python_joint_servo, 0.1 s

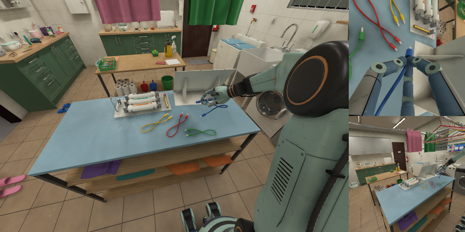R joints 28 16 101 64 59 -48, 537 -77 191, 51 55 -66, 86 -40 33, 1, tips 0 -8 147, 6 4 148, -7 7 148. Torso joints 220. Base. Head -12 46. Camera 54 194 609, 68 -14 -72, -20 -98 0
arm.servo_j([0.481, 0.278, 1.758, 1.121, 1.032, -0.833])
arm.gripper.move(0.001)
arm.move_thumb(0.000, -0.008, 0.147)
arm.move_index(0.006, 0.004, 0.148)
arm.move_middle(-0.007, 0.007, 0.148)
torso.move(0.220)
base.move(0.000, 0.000, 0.000)
head.move(-0.201, 0.800)

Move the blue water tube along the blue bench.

arm.gripper.move(0.000)
arm.move_thumb(0.000, 0.002, 0.142)
arm.move_index(-0.005, -0.003, 0.141)
arm.move_middle(0.003, -0.002, 0.141)
base.move(0.001, 0.004, 0.000)
